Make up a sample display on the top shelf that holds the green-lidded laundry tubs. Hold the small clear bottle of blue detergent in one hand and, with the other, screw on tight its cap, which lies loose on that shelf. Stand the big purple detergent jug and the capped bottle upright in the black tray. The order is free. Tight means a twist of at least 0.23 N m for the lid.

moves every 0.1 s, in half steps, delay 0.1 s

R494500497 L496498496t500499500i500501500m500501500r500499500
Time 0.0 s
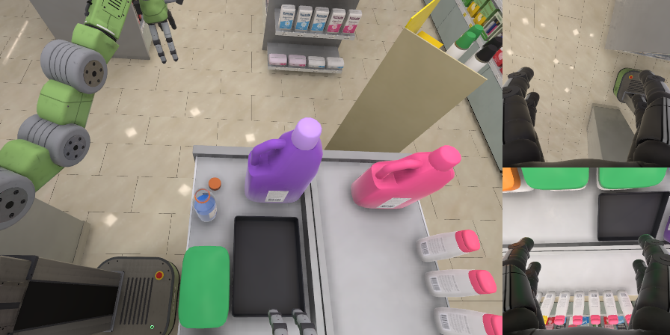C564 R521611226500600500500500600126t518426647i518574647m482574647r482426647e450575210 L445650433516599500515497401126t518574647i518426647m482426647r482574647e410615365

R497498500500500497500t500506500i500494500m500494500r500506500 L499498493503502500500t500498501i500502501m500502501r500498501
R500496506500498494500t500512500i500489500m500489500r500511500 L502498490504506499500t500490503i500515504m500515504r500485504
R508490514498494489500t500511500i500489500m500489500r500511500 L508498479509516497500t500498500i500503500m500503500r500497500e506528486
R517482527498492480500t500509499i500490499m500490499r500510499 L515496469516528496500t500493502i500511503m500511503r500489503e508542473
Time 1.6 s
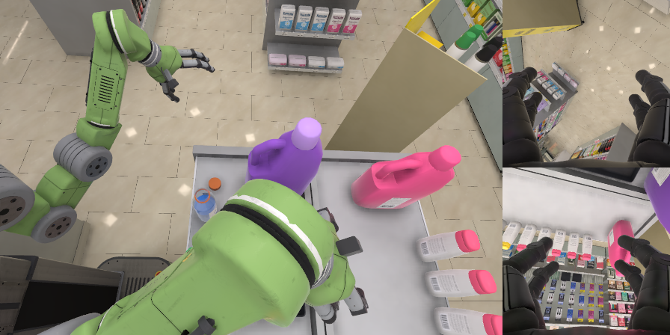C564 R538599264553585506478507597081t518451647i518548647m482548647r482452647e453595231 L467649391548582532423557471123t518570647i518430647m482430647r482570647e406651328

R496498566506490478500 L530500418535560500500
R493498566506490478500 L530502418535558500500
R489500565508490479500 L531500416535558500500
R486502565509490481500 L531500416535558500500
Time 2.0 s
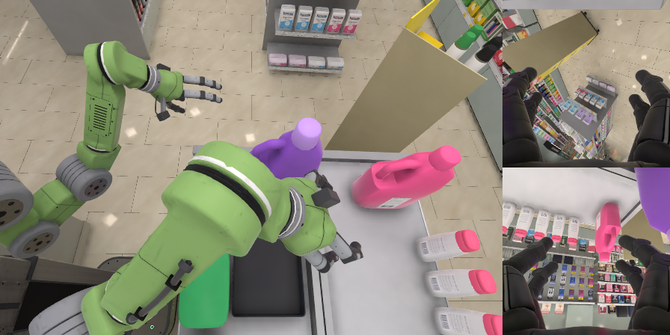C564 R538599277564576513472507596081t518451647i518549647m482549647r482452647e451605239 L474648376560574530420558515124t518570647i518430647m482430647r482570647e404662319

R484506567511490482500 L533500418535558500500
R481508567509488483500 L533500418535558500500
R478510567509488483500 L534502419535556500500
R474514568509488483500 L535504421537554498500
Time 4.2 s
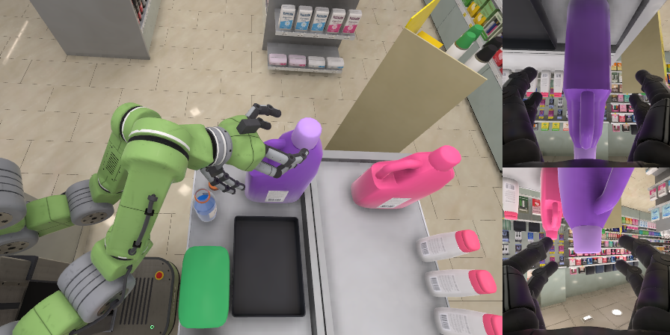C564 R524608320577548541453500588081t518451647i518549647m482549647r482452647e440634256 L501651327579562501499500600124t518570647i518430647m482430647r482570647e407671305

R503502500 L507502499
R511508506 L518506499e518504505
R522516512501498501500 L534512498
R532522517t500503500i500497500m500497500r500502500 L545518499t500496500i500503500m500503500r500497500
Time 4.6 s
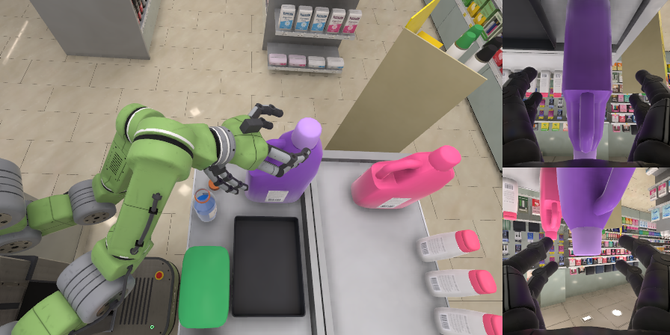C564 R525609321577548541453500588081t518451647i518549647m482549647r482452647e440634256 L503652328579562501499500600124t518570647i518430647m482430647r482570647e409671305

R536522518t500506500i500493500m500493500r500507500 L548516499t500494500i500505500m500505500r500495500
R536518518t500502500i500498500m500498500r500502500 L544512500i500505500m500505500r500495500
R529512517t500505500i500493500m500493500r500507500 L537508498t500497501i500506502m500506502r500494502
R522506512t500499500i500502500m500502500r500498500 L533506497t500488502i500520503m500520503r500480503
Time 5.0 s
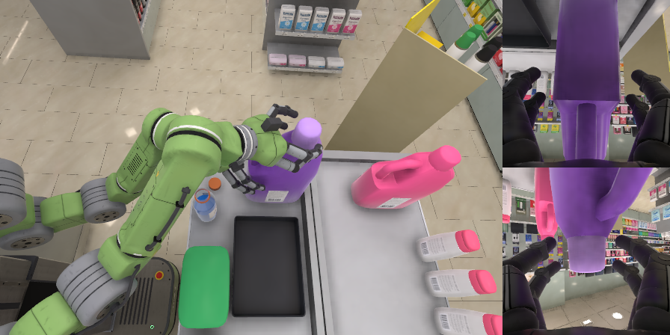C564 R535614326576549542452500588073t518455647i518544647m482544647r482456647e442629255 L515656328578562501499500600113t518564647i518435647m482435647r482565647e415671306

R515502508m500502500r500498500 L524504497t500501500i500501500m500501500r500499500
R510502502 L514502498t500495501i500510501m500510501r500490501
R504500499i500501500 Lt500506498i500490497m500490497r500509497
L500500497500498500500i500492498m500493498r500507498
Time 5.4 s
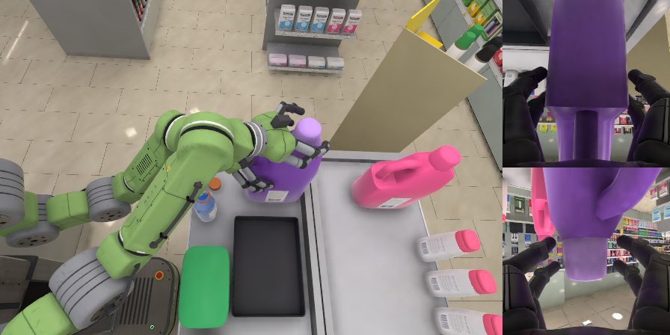C564 R538615328576549542452499588076t518455647i518546647m482545647r482455647e443624254 L520657328579562501499500600101t518560648i518443648m482443648r482557648e418671307

Lm500491498r500509498
Rt500503500m500497500r500503500 Lt500495499i500501499m500501499r500499499
Rt500505500m500495500r500505500 L497496497t500491500i500505500m500505500r500495500
hold
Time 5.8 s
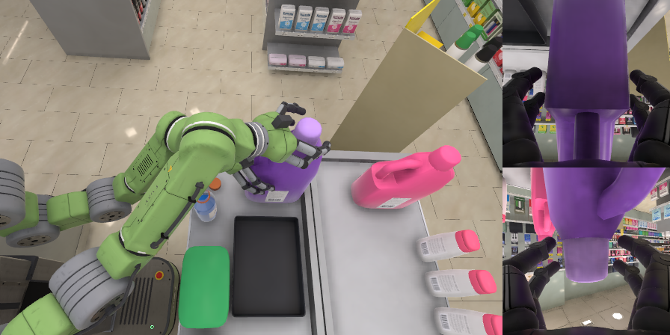C564 R539615328576549542452499588076t518455647i518548647m482545647r482455647e443623254 L521657328579562501498500600106t518560646i518438647m482438646r482563646e418671307

Rt500499500m500495500r500505500 Lt500497500i500505500m500505500r500494500
Rm500495500r500505500 Lt500504500i500505500m500505500r500495500
Rm500495500r500505500 Li500505500m500505500r500495500
Rm500495500r500505500 Li500505500m500505500r500499500
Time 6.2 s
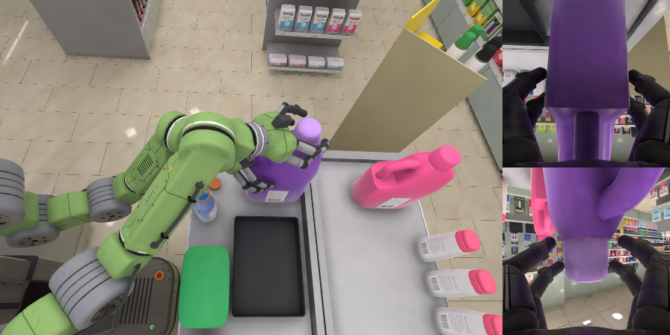C564 R538615328576549542452499588077t518454647i518548647m482539647r482461647e443623254 L521657328579562501498500600099t518559646i518444646m482444646r482557646e419671307

Rm500495500r500501500 Lt500499500i500501500m500501500r500499500
Rm500495500 Lt500483501i500522500m500522500r500477500
Rm500495500r500499500 Lt500468499i500543494m500543494r500455494
Rm500495500 Lt500458495i500558485m500558485r500439486
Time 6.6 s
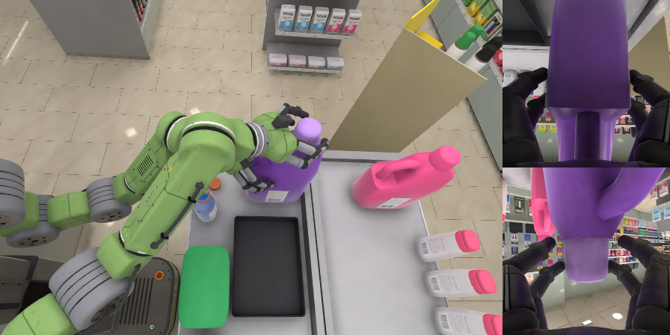C564 R538615328576549542452499588077t518454647i518548647m482533647r482462647e443623254 L521657328579562501498500600093t518556647i518447647m482446646r482556646e419671307

Rm500495500 Lm500558485
Rt500506500i500491500m500492499r500509499 Lr500441486
Rt500522497i500469496m500472491r500530493 Lt500461495i500558485
Rt500536491i500451486m500456479r500547481
Rt500539488i500446480m500452473r500551476
Rt500537489
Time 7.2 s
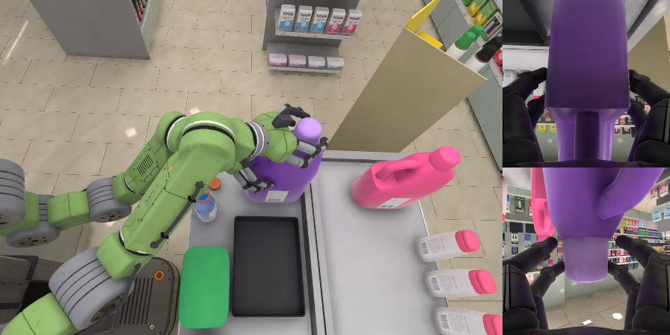C564 R539615328577549542452499588071t519458646i518545647m482529647r482465646e443623254 L521657328578562501498500600091t518555647i518447646m482447646r482554646e419671307

Rr500548477
hold
Ri500446481
hold
R493498496
R493490496 L496492498
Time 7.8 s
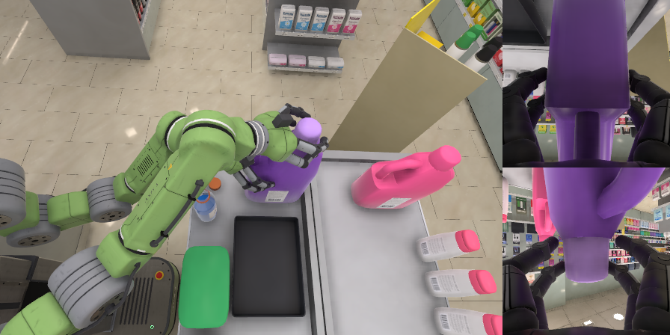C564 R539615328577549541453500588070t519459646i518544646m482528646r482466646e442623255 L521657328578562501498500600091t518555647i518447646m482447646r482554646e419671307

R492482494 L494486497
R490474493 L493480496
R489464491 L492470494
R486450488 L489456491
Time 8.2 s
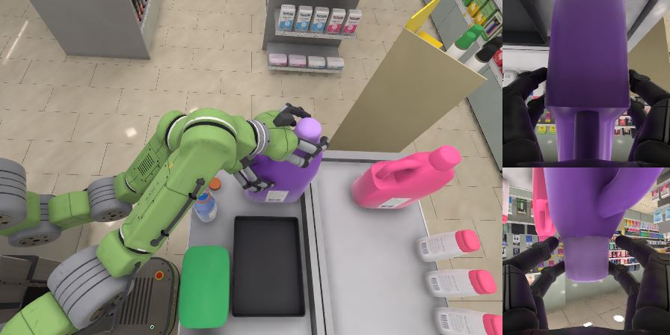C564 R539615329576550541453500588069t519459646i518544647m482528646r482466646e442621255 L521657328578563501498500600091t519555647i518447647m482447646r482554646e419670307

R479434484 L483440488
R473424476503496494500 L477430481
R470426471 L473422474
R472430458 L476432462
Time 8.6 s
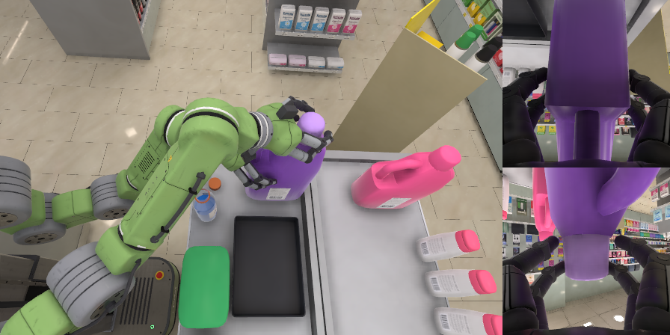C564 R539608328576550541453500588068t520459646i518543647m482528646r482467646e442617254 L521651328578563502497500600091t519555647i518448647m482447646r482555646e420667307

R476446448 L482448454
R485466437 L488468443
R490476427 L491478432499504499500
R489482420 L491484423
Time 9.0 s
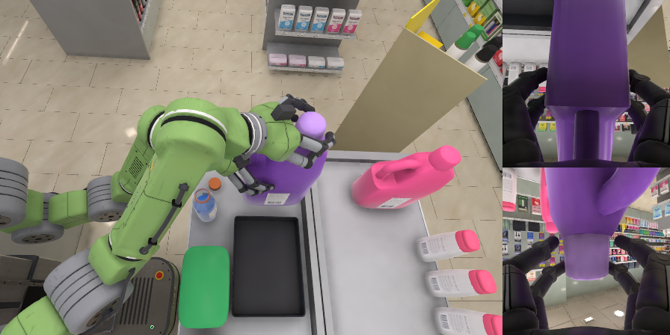C564 R536599319576549542453499588068t520459646i518543647m482528646r482467646e444619252 L518642319578562503497499600091t519555647i518448647m482447646r482554646e421663304

R486484415 L487484419
R485484413 L485484416
R482484413500498497500 L483484415
R482482413 L483484417
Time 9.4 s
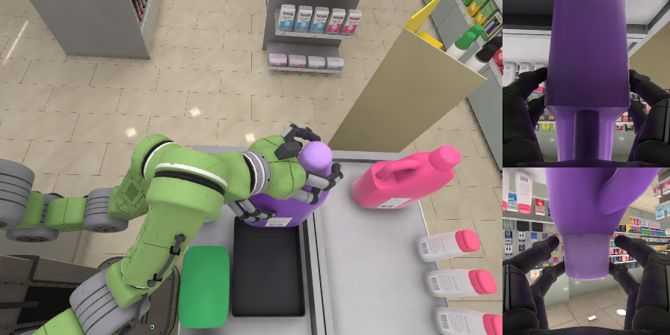C564 R536599303576549542453499588068t520459646i518543647m482528646r482468646e448628246 L518642303578562503497499600091t519555647i518447647m482447646r482554646e421664296

R485484416 L484484419497506497500
R487486416 L487486419
R487488416 L489488418
R487488416 L487488419
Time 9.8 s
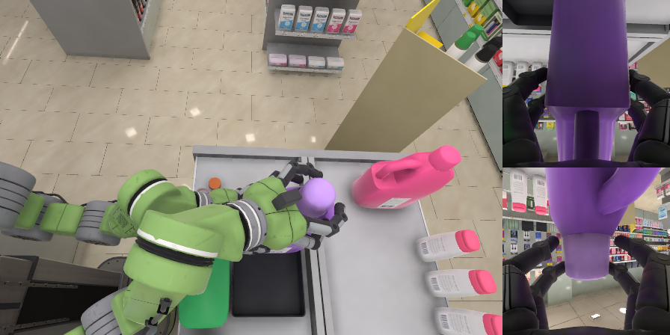C564 R535598285577549541453499588068t520459646i518543647m482528646r482468646e452634238 L517641285579562502498499600091t519555647i518447647m482447646r482554646e420664289

R487488416 L487486419
R486486417 L486486420
R484486422 L484486424
R484486433500498497500 L485486437
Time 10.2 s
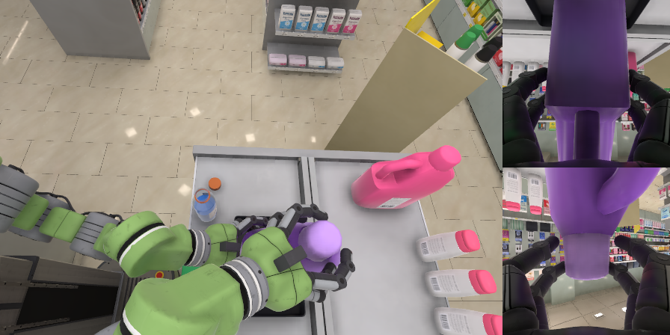C564 R535599270577549541453499588067t520460646i518543647m482528646r482468646e455637229 L517641270579562502498499600091t519555647i518447647m482447646r482554646e421663281

R486486447 L486486450
R487488466 L488488467
R488488478 L489488483
L490488495
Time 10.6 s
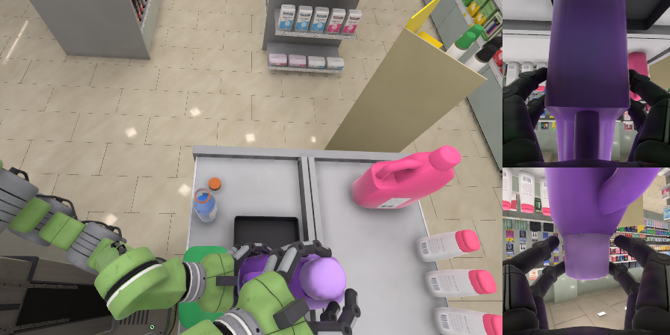C564 R534598256577549540454499589067t520460646i518543647m482528646r482468646e457639222 L516641256579562502498499600091t519555647i518447647m482447646r482554646e421662275

L490488501499504499500
R486488500 L489488502
Le521516496
Le521516496
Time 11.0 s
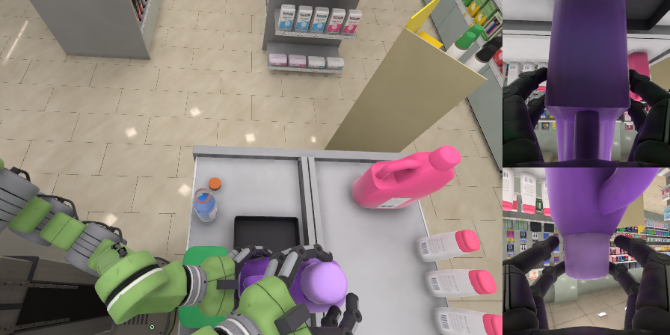C564 R534598256577549540454499589067t520460646i518543647m482528646r482468646e458639221 L516641256579562502499499600091t519555647i518447647m482447646r482554646e421662275

hold
hold
R492492497499496501500 L489490500497504503500
R497496500498496504500 L487492501496504507500
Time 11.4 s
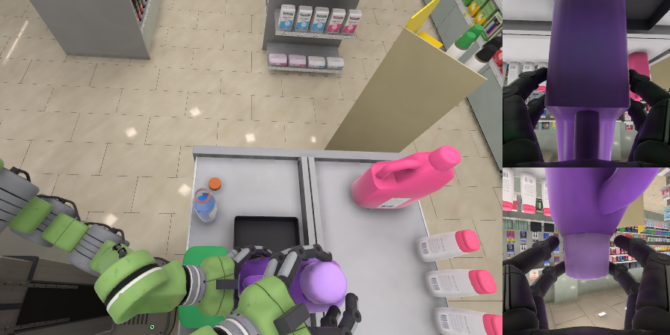C564 R534598255577549540454499589067t520460646i518543647m482528646r482468646e458639221 L516641256579562502499499600091t519555647i518447647m482447646r482554646e422663274

R500500500498498507500 L487494501497504508500
R501502499498498507500 L489496500497506508500
R497506497498496504500 L489500500
R492510497 L489506500497504503500
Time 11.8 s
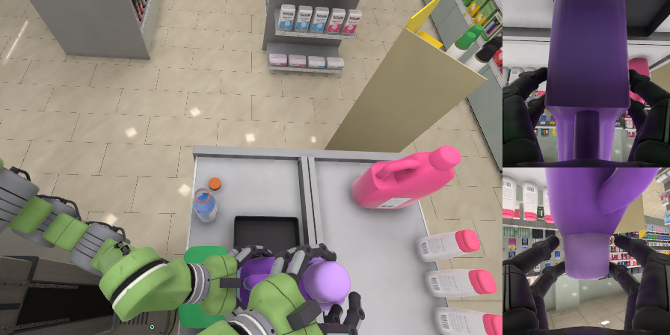C564 R536601256575554539455498589067t520460646i518543647m482527646r482468646e458636221 L516642256575566501499500600091t519555647i518447647m482447646r482554646e424660275

R492508497 L490508498
R493502496 L494502497
R493498496 L497498500497504497500
R492494497500496494500 L497496500
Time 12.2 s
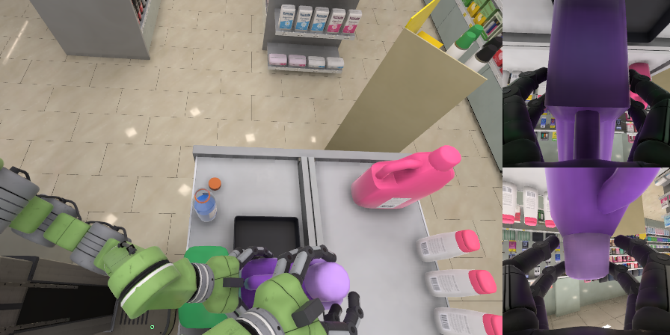C564 R538605256573556538455497589067t520460646i518543647m482527646r482468646e458639221 L516646256573568500500501600091t519555647i518447647m482447646r482554646e424662275

R479494498500496492500 L489498500497502494500
R465496497500496489500 L477502499498502489500
R462502497500496489500 L473506500498504489500
R465504497500496492500 L475508499
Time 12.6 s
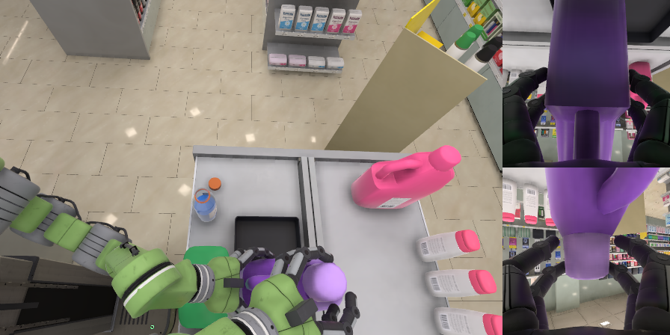C564 R537607256576553538456499590067t520460646i518543647m482528646r482468646e457643221 L517649256576565500500500600091t519555647i518447647m482447646r482554646e422666276

R475510496 L482512498497502497500
R486518497 L487518498
R492518497500494497500 L492518500
R490512495 L492512500
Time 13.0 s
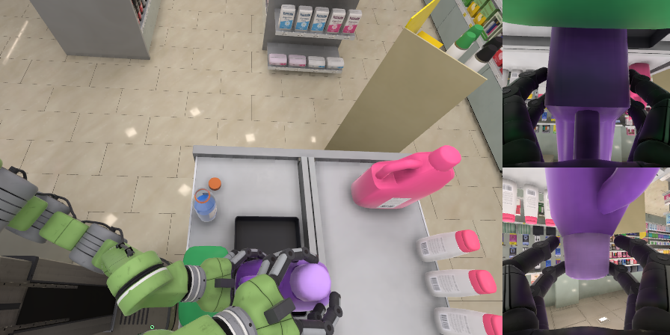C564 R533611256577551538456500590067t520460646i518543647m482528646r482468646e455650222 L514654256578563500500501600091t519555647i518447647m482447646r482554646e418672277

R487502495 L490502498
hold
L490496498497504500500
hold
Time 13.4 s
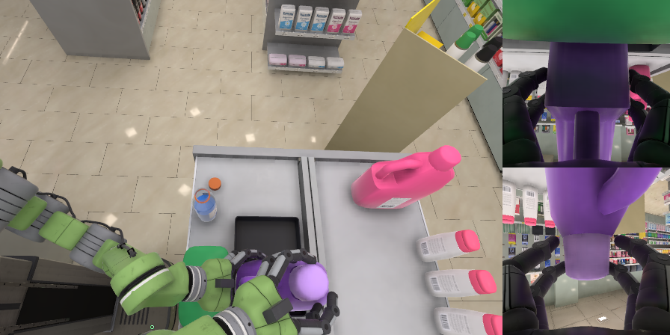C564 R533614256577550539455500589067t520460646i518543647m482528646r482468646e454652221 L514656256578562500500500600091t519555647i518447647m482447646r482554646e417674277

R494504497t499527494i500459489m500463484r500537486 L496504498t500471499i500545493m500545493r500454494
R494504497499496499500t499509499i500485499m500486497r500513497 Lt500490500i500516500m500516500r500484500
Rt500499500i500500501m500500501r500499500 Lt500501500i500499500m500499500r500501500
Rt500499500i500501500m500501500r500499500 Lt500501500i500499500m500499500r500501500
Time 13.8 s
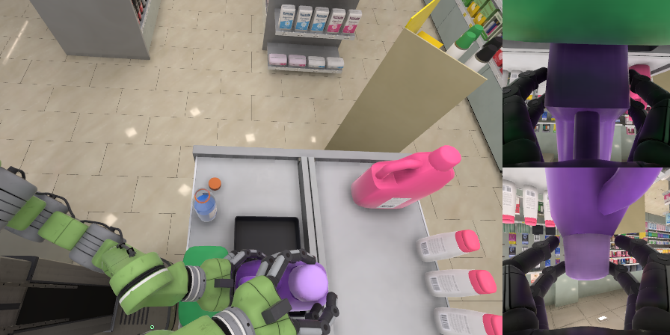C564 R533614256578550539455501589068t520459646i518544647m482528646r482467646e454652221 L514656256579562500500501600092t519555647i518447647m482446647r482555646e417674277

Rt500498500i500501500m500501499r500499500 Lt500502500i500499500m500499500r500501500
Rt500498500i500501500m500501499r500499500 Lt500502500i500499500m500499500r500502500
Rt500495500i500504499m500506499r500494500 Lt500506500i500495500m500495500r500505500
R497506500500500503500t499492501i500508499m500518500r500485500 L496502498t500509500i500489500m500489500r500511500
